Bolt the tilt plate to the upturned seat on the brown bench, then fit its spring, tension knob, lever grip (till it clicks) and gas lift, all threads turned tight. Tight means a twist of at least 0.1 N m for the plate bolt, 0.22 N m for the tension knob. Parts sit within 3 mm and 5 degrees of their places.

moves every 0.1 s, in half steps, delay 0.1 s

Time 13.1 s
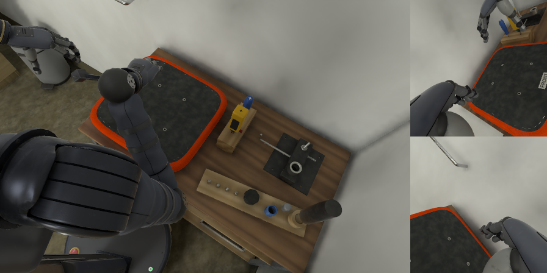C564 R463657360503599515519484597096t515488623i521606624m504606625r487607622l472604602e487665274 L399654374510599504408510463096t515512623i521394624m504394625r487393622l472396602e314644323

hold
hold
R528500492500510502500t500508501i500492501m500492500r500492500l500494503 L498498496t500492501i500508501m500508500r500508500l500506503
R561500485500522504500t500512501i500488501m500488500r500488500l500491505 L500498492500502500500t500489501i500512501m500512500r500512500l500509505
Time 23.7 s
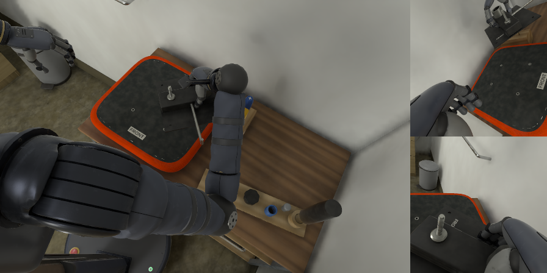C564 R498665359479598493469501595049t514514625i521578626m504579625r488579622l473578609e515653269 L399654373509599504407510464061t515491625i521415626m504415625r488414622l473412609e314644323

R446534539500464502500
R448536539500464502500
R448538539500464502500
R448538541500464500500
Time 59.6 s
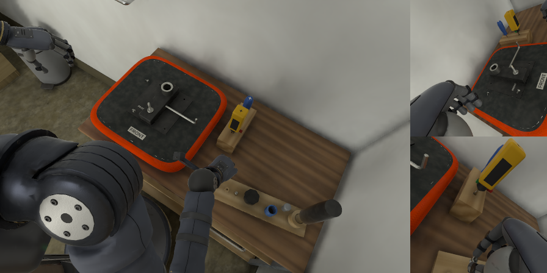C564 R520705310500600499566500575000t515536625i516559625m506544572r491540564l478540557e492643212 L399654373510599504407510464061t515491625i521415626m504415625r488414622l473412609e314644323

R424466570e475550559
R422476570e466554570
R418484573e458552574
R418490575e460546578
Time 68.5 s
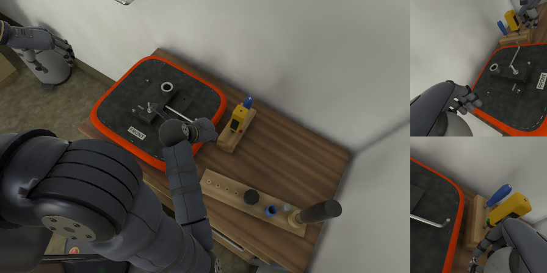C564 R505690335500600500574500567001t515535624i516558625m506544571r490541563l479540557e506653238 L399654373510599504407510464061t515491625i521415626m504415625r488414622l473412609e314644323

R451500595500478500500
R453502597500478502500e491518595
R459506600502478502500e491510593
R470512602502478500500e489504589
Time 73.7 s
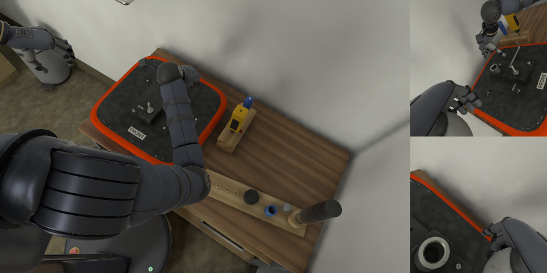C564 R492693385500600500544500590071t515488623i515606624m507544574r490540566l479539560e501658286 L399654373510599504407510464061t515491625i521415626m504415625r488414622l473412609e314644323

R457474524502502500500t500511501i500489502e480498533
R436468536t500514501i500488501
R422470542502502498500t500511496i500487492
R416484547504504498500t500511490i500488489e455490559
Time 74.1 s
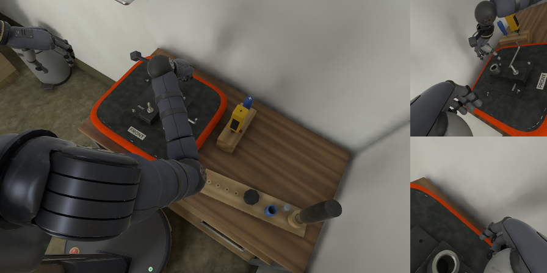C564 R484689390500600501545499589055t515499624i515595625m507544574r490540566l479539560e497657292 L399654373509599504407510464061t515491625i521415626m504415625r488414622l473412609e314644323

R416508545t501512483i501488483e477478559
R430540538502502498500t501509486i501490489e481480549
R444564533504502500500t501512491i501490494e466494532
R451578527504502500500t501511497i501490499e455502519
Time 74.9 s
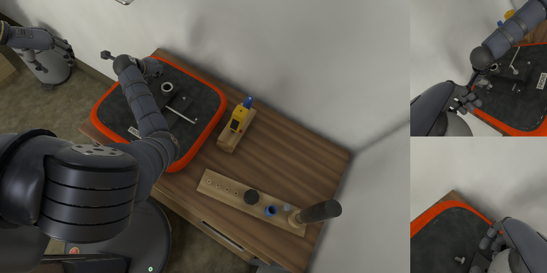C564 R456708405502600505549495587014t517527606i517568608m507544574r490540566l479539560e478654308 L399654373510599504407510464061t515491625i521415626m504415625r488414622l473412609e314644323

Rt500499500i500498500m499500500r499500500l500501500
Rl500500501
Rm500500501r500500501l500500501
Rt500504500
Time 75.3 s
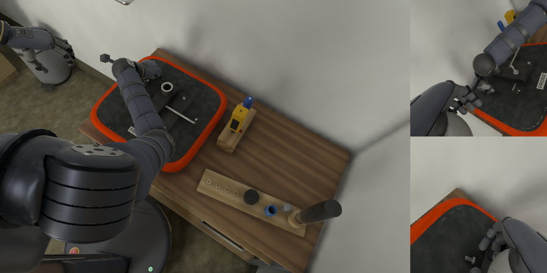C564 R456710405502600505549494587015t517525606i517566608m506544574r490540566l479539560e477654308 L399654373510599504407510464061t515491625i521415626m504415625r488414622l473412609e314644323

Rt500500499i500499500m500500499r500500499l500500499
Rt500502500m500499500r500500499
Rt500500499i500499500m500500499
Rm500500499r500500499l500500499
Rt501500500i500499500m500501500r500500501l501500500
Rt500501500i500498499m500500499r500500499l500500499
R500508502500494500500t500503500i500497499m500500497r500500497l500501498
R500518502500488498500t500501500i500501500m500500501r500500501l500500501
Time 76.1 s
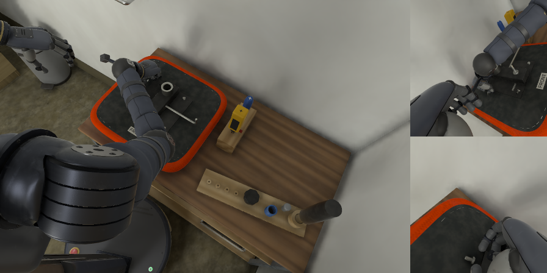C564 R456710405502600505549494587011t518527606i518564608m506544573r490540566l479539559e477654308 L399654373510599504407510464061t515491625i521415626m504415625r488414622l473412609e314644323

R500520500500490498500r500500502
R500516500t500500501m500500502r500500502l500500501
Rm500500501l500500501
hold
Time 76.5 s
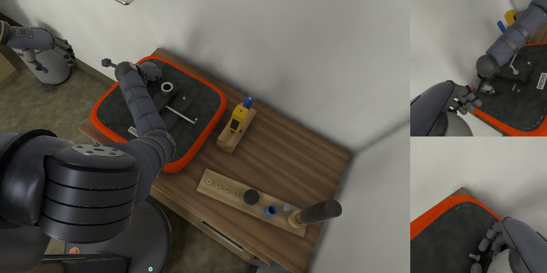C564 R456714406503600505543494590010t517529606i518565607m506543574r490540566l478539559e478654308 L399654373510599504407510464061t515491625i521415626m504415625r488414622l473412609e314644323

Rt500504500i500496500
Rt500505500i500495500
hold
Ri501495500
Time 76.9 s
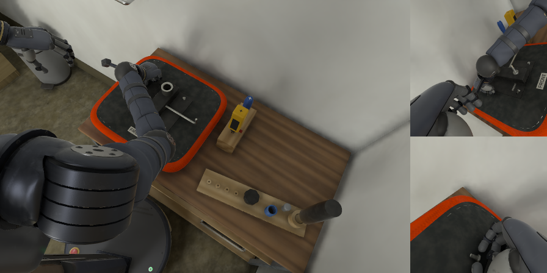C564 R456714406503600505543494590006t517532606i518563608m506543574r490540566l478539560e478654308 L399654373510599504407510464061t515491625i521415626m504415625r488414622l473412609e314644323

R500502500i501495500
Ri501495500
R500502500t500502500i500495500
Rt501499500i500499499l501500499
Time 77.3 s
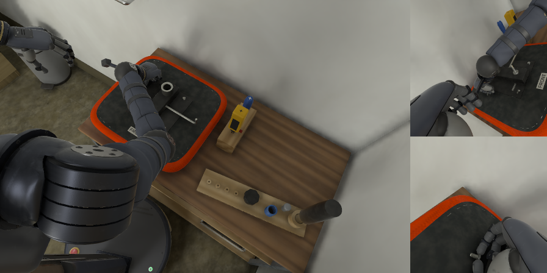C564 R455714406503600505543494590001t517534606i519557608m506543574r490540566l478539560e478654308 L399654373510599504407510464061t515491625i521415626m504415625r488414622l473412609e314644323

Rt501502499i500498498m500500498r500501498l501500498
Rm500500497r500500497l501500497
Rt501503499i501497499m500500497r500500497
R500496500m500500497r500500497l500500497
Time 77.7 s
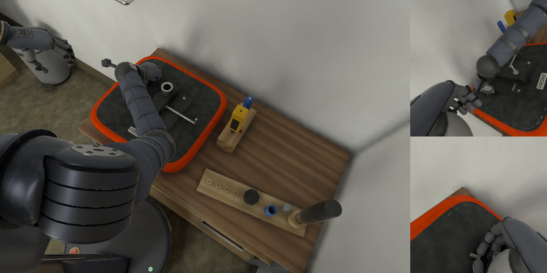C564 R456714406503600505543494590000t517535605i519556607m506543572r490540564l479539558e478654308 L399654373510599504407510464061t515491625i521415626m504415625r488414622l473412609e314644323

R500492500i500496499m500500497r500500497
R500486500t500503499i500496499m500500497r500500497l500500498
R500482500t500504499m500500497r500500497l500501498
R500482500
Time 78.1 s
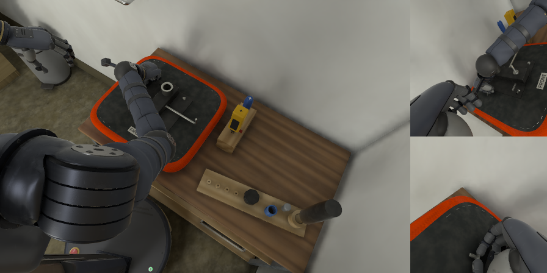C564 R455713406503600505543494590000t518535606i519556608m506544569r490540561l479539555e478654308 L399654373510599504407510464061t515491625i521415626m504415625r488414622l473412609e314644323

R500482500i501496498m500500497r500501498l500501498
R500480502
R500482500
Rt500504498m500501499r499501499l500501499
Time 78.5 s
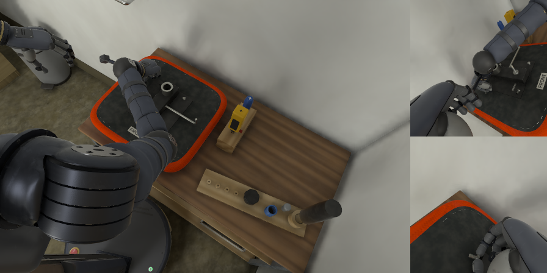C564 R456709406503600505543494590000t517535606i519555608m507544565r490541558l478541553e479654308 L399654373510599504407510464061t515491625i521415626m504415625r488414622l473412609e314644323

hold
R500500500
hold
R500496500
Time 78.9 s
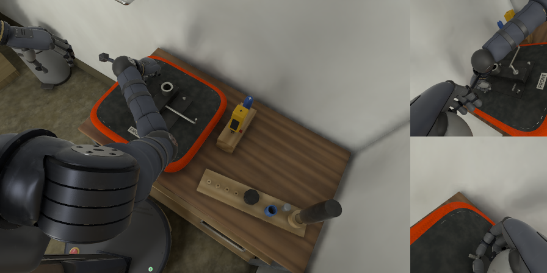C564 R455707406503600505543494590000t517535606i519555608m506544564r490541557l478541552e479654308 L399654373510599504407510464061t515491625i521415626m504415625r488414622l473412609e314644323

R502482500500500498500
R504470500498498494500
R510474499493494486500
R514488497487492477500
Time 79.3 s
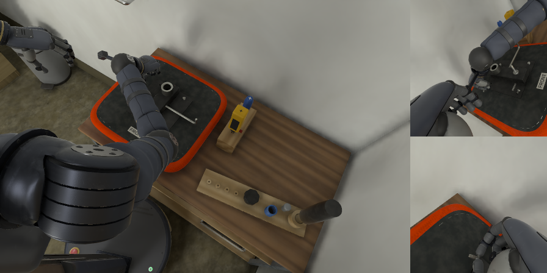C564 R456704406505600505543494590000t517535606i519555608m506544564r490542557l478542552e480654308 L399654373510599504407510464061t515491625i521415626m504415625r488414622l473412609e314644323

R516498495484492471500e499482526
R516500497486490471500
R518500497486490471500
R518500495486490469500
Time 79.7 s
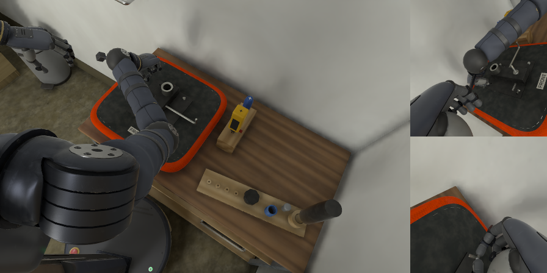C564 R461702405527596494534496594000t517535606i519555608m506544564r490542557l478542552e479650314 L399654373510599504407510464061t515491625i521415626m504415625r488414622l473412609e314644323

R516500495486490469500
R516502495488490469500
R518502495488488469500
R518502495488488469500
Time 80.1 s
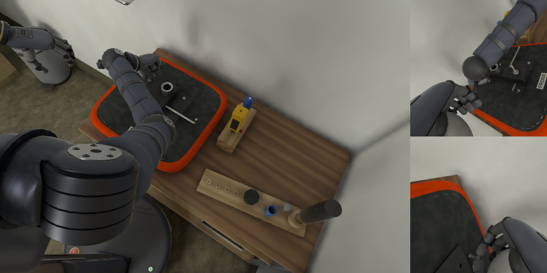C564 R465702403547587489527497596000t517535606i519555608m506544564r490542557l478542552e478648317 L399654373510599504407510464061t515491625i521415626m504415625r488414622l473412609e314644323

R516506495490490472500
R512510495493492476500
R510518497497494484500
R504526498500498492500
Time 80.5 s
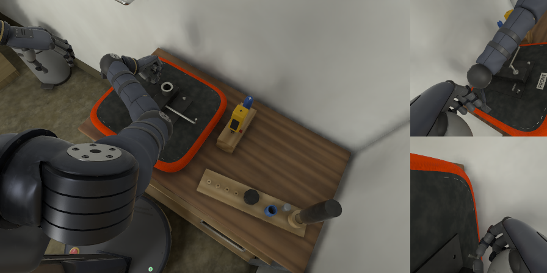C564 R469703402567573487519500598000t517535606i519555608m506544564r490542557l478542552e475647319 L399654373510599504407510464061t515491625i521415626m504415625r488414622l473412609e314644323

R500526498
R500518500
R502510500
hold
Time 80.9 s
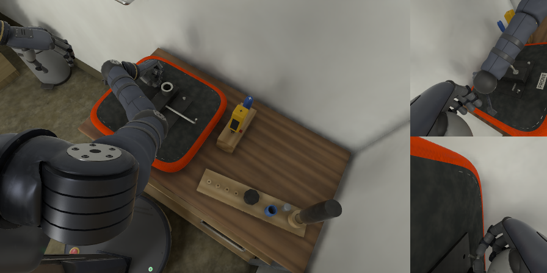C564 R470708402568572487519500598000t517535606i519555608m506544564r490542557l478542552e473647319 L399654373510599504407510464061t515491625i521415626m504415625r488414622l473412609e314644323

hold
hold
R504502500
R508504498
R508504498
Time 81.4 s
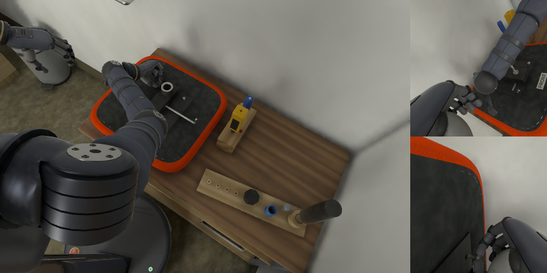C564 R470709402568572487519500598000t517535606i519555608m506544564r490542557l478542552e473647319 L399654373510599504407510464061t515491625i521415626m504415625r488414622l473412609e314644323

R504504498
R500506498
hold
R498502500
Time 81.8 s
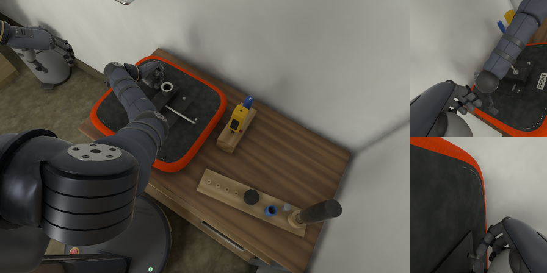C564 R471710402568572487519500598000t517535606i519555608m506544564r490542557l478542552e473647318 L399654373510599504407510464061t515491625i521415626m504415625r488414622l473412609e314644323

hold
hold
hold
R498500500
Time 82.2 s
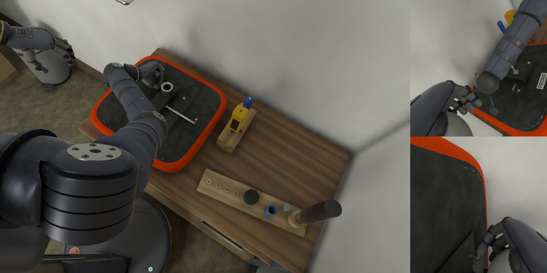C564 R471710402568572487519500598000t517535606i519555608m506544564r490542557l478542552e473647318 L399654373510599504407510464061t515491625i521415626m504415625r488414622l473412609e314644323

hold
hold
R500502500
R498502500
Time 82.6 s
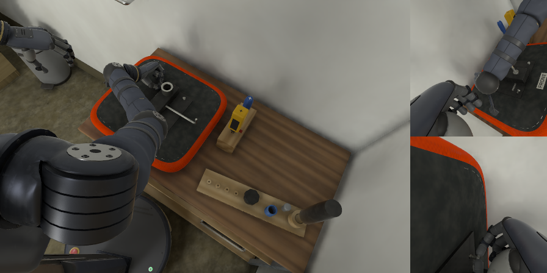C564 R470710402568572487519500598000t517535606i519555608m506544564r490542557l478542552e473647318 L399654373510599504407510464061t515491625i521415626m504415625r488414622l473412609e314644323

R496500500
hold
R496500498e504494508
R496500498e507492510
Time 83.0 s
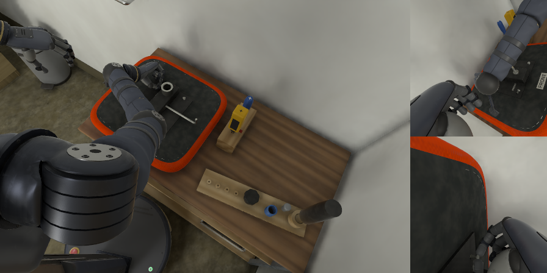C564 R470710402568572488518500598000t517535606i519555608m506544564r490542557l478542552e472646319 L399654373510599504407510464061t515491625i521415626m504415625r488414622l473412609e314644323

R496500500e504494508
Re500496504
R496500498
hold
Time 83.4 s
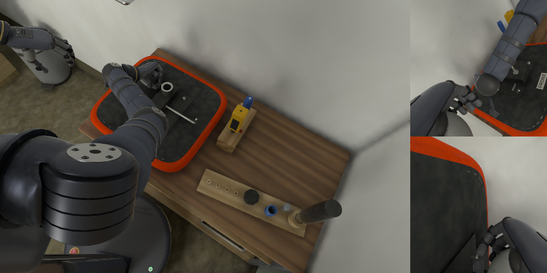C564 R469710402568572487519499598000t517536606i519555608m506544564r490542557l478542552e473645320 L399654373510599504407510464061t515491625i521415626m504415625r488414622l473412609e314644323

hold
Rt501503499i500498499m500500501
Rm500500502r500500501l501499501
Rr500500502l501499502
R500502500m500500502
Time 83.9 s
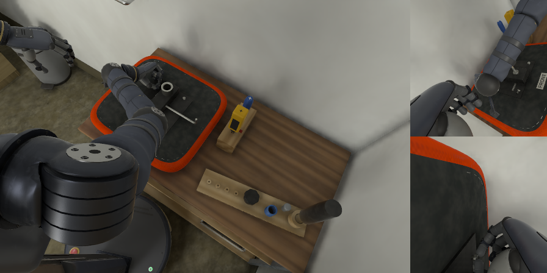C564 R469710401568572487519500598000t517535606i519555608m507544566r490541558l478541553e473646320 L399654373510599504407510464061t515491625i521415626m504415625r488414622l473412609e314644323

Rr500500502
hold
Rt501502499
Rt500501500i500499500r500500499
Rt500499500i500501500
Rt500498500i500502500
R500500500t500496501i499504500
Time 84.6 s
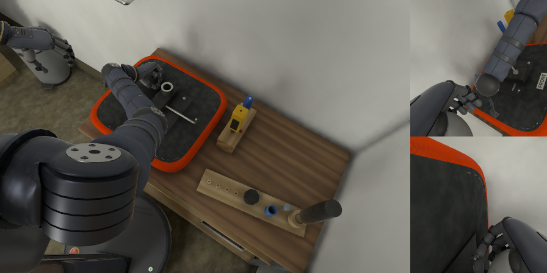C564 R469711401568572487519500598001t516534606i519556608m507544567r490541559l479540554e472646320 L399654373510599504407510464061t515491625i521415626m504415625r488414622l473412609e314644323

Rt500495501i499505500
Rt500492501i499509499m500500502r500500502l500500502
Rt501496500i499507500r500500503l500498503
Rm500499505r500500504
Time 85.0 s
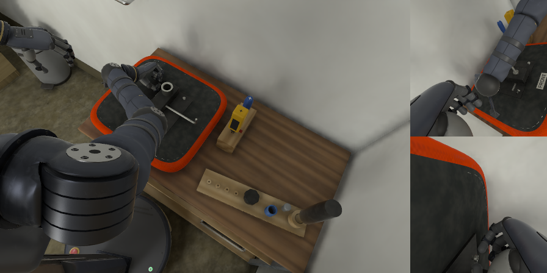C564 R469711401568572487519500598012t516527607i518565607m507544568r490541561l478540556e472646320 L399654373510599504407510464061t515491625i521415626m504415625r488414622l473412609e314644323

Rm500499505l501499503
Rr500500502
Rm500500502r500500502
R500496500l500500501
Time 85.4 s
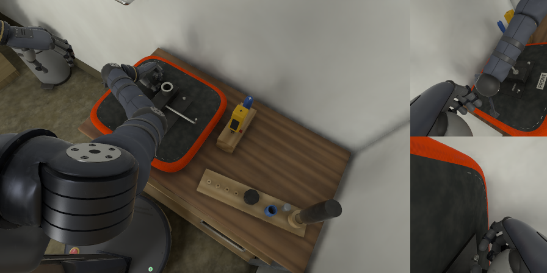C564 R469711402568572487519500598012t517528607i517566608m507543573r490541564l479539558e472646320 L399654373510599504407510464061t515491625i521415626m504415625r488414622l473412609e314644323

R494480500l500500501
R486464495500502502500t500501499i500499499r500499501
R472470469502508506500t500501500i500499500m500500501
R461486442505516512500
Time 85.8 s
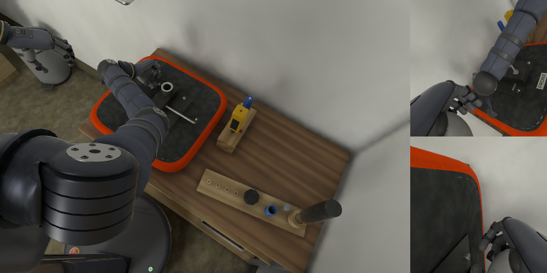C564 R465705399566574486521499598011t517528606i517566608m507543574r490540566l479539559e474647319 L399654373510599504407510464061t515491625i521415626m504415625r488414622l473412609e314644323

R452496421507522516500
R445498413509526518500
R443498409509528518500
R441498411509526516500e483530455
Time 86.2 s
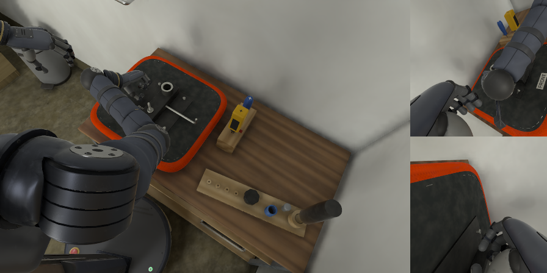C564 R453704380553583481539496592011t517528607i517565608m507543574r490540566l479539559e473654309 L399654373510599504407510464061t515491625i521415626m504415625r488414622l473412609e314644323

R439500413511526515500e478526457
R440500421511526515500e474522457
R455500450513528517500e481510481
R479502487515528515500e496498506
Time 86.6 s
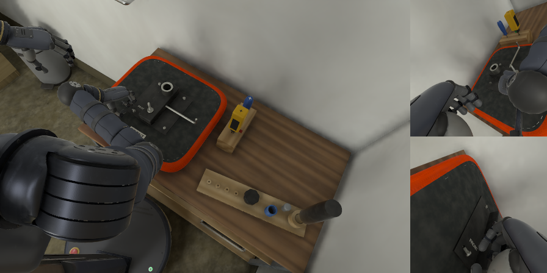C564 R440705365538590480557494582011t517528607i517565608m507543574r490540566l479539559e469659301 L399654373510599504407510464061t515491625i521415626m504415625r488414622l473412609e314644323

R507504526513524513500e503490520
R527508547509518510500e510486528
R530516530504510506500e515492515
R522520503e516502497
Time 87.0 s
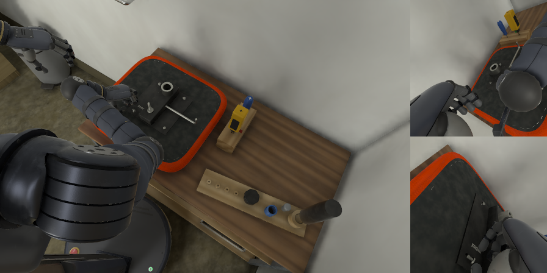C564 R443706371529594482568493573011t517529607i517565608m507543574r490540566l479539559e470657305 L399654373510599504407510464061t515491625i521415626m504415625r488414622l473412609e314644323

R512514491e512504491
hold
hold
hold
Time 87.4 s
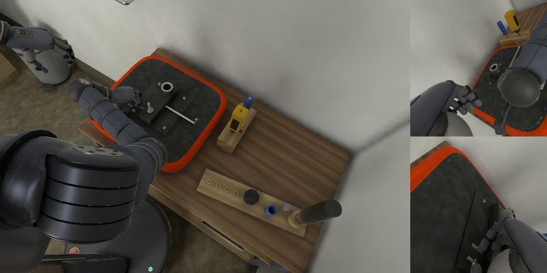C564 R445708370528594483568493573011t517529607i517565608m507543574r490540566l479539559e472657304 L399654372510599504407510464061t515491625i521415626m504415625r488414622l473412609e314644323

R506506498500498500500t500501500
R512512493500496500500t500502499i500497499m500500499r500500499
R512514491t500502500i500498500m499500500r500500501
R506512496t500502499i500497499m500500499r500501500
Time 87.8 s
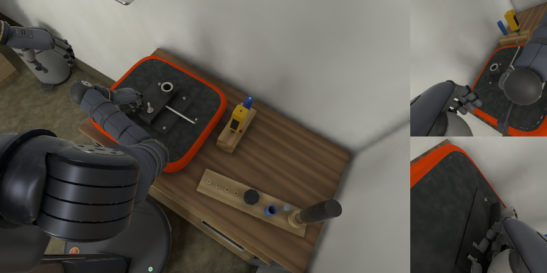C564 R447711369529594483567493574008t517530606i518564608m506543574r490540565l479539559e474658303 L399654373510599504407510464061t515491625i521415626m504415625r488414622l473412609e314644323

R502512498t500501500i500499500m500500501r500500501
R500510500
R500506500
hold
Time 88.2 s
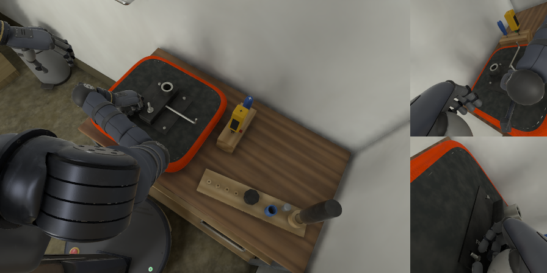C564 R447712369529594483567493574006t517531606i518563608m506543574r490540566l479539559e474658302 L399654373510599504407510464061t515491625i521415626m504415625r488414622l473412609e314644323

Rt501499501
Rt501502501i501496500
Rt501503501i501495500
Rt500504501
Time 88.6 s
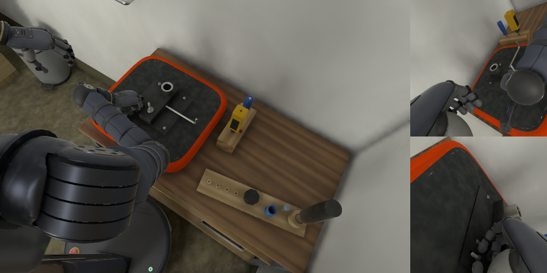C564 R447712369529594483567493574004t517533606i518560608m506543575r490540566l479539559e474658302 L399654373510599504407510464061t515491625i521415626m504415625r488414622l473412609e314644323

Ri500495500
Ri500495500
Rt501498500i500499500
Rt501500499i500499499m500500498r500500499l500500499
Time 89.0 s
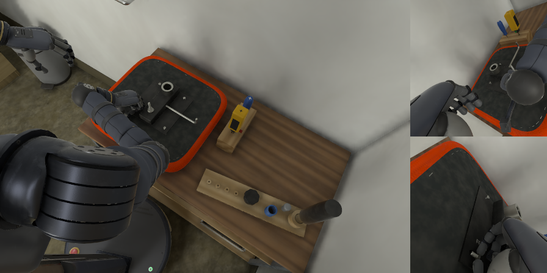C564 R447712369529594483567493574001t517534606i519557608m506543575r490540566l479539559e474658302 L399654373510599504407510464061t515491625i521415626m504415625r488414622l473412609e314644323

Rt501502498i500498498m500500497r500500497l501500497
Rm500500497
R500498500t501503499i501497499m500500497r500500497
R500494500m500500497r500500497l500500497
R500490500m500500497r500500497
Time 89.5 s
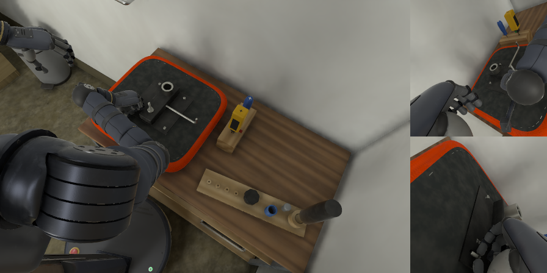C564 R447712369529594483567493574000t517535605i519556607m507543571r490540563l479539557e474658302 L399654373510599504407510464061t515491625i521415626m504415625r488414622l473412609e314644323

R498488502t500502500i500498500m500500497l500501498
R498486502r500501499
R496488502m500501499l500501500
R498494502i500498499
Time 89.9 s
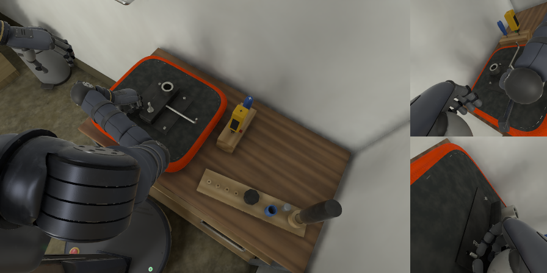C564 R447710369529594483567493574000t517535606i519556608m507543568r491540560l479540554e474658303 L399654373510599504407510464061t515491625i521415626m504415625r488414622l473412609e314644323

hold
hold
R500498502500492494500
R500498502497484488500
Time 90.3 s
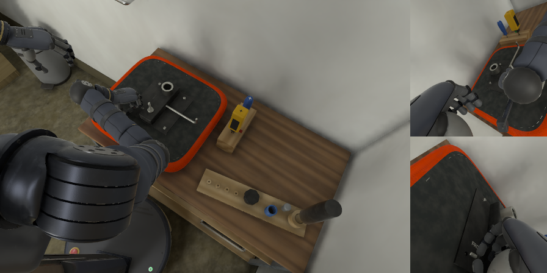C564 R446709369529594483567493574000t517535606i519556608m507544567r491541560l479540554e474658303 L399654373510599504407510464061t515491625i521415626m504415625r488414622l473412609e314644323

R500498504495480486500
R500498504493478484500
R500500504493476482500
R500500504493476480500
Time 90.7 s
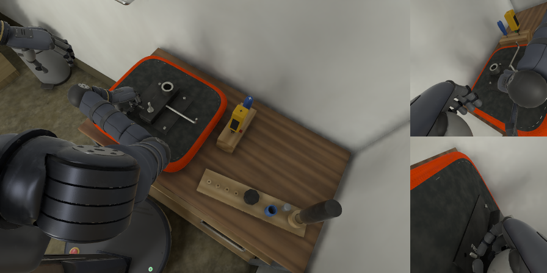C564 R447709370540590485555490583000t517535606i519556608m507544567r491541560l479540554e475657304 L399654373510599504407510464061t515491625i521415626m504415625r488414622l473412609e314644323

R500498504495478482500
R498498504495478482500
R500500502493476482500
R500500502493476482500
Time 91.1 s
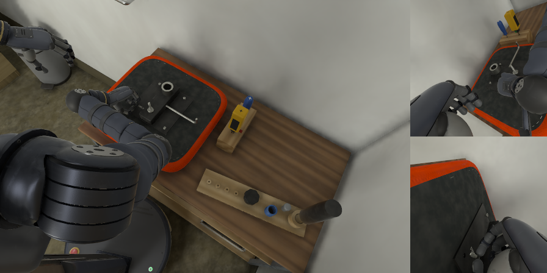C564 R447708371555583489537487592000t517535606i519556608m507544567r491541560l479540554e475656306 L399654373510599504407510464061t515491625i521415626m504415625r488414622l473412609e314644323

R500500504493476482500e509490512
R500500504493476482500
R500500504495478482500
R500500502495478482500
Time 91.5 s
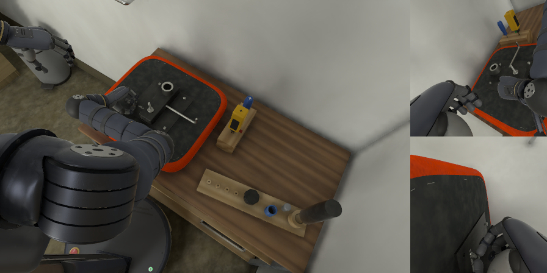C564 R448708372568574496518489598000t517535606i519556608m507544567r491541560l479540554e477654308 L399654373510599504407510464061t515491625i521415626m504415625r488414622l473412609e314644323

R500498502493476482500
R502498502493476482500
R502500502493476482500
R502500502493478482500
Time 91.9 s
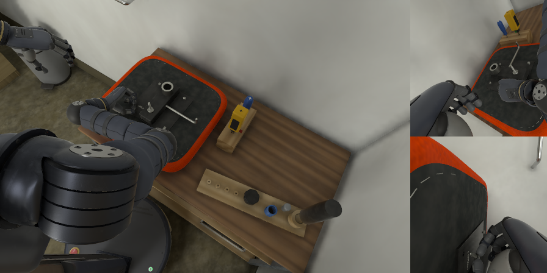C564 R448707373577564506499492600000t517535606i519556608m507544567r491541560l479540554e479653309 L399654373510599504407510464061t515491625i521415626m504415625r488414622l473412609e314644323

R500500504495478484500
R500500502495480486500
R502504500495486488500
R502508500498492494500
